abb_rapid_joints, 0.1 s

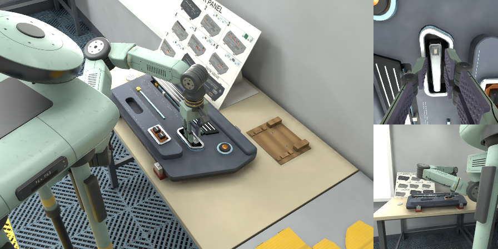R joints -45 105 75 127 69 92 28, 562 -134 923, 0 0 -100, -93 37 0, 25. Torso joints 620. Base. Camera -223 -718 1903, 57 45 -69, 62 -79 0
MoveAbsJ [-45.3,105.5,75.1,127.0,68.8,92.1,27.5], vmax, fine, tool0;
g_MoveTo 24.7;
Set_torso [619.8];
Set_base [0.0,0.0,0.0];

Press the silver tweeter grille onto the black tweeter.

MoveAbsJ [-46.2,105.8,73.8,126.4,67.8,93.0,28.5], vmax, fine, tool0;
g_MoveTo 61.7;
